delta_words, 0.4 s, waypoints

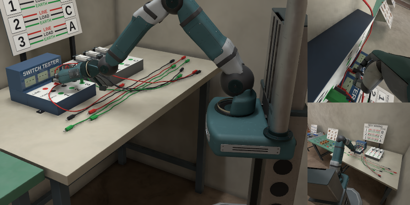R -376 578 1468, -56 31 77, -81 0 -58, 1, tips 16 34 106, 19 54 108, 7 45 63. Base. Camera 667, 0 43 90, 100 1 0

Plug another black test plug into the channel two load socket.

R up 6 tipaway 0 close 1t501503497i502490495m500500499
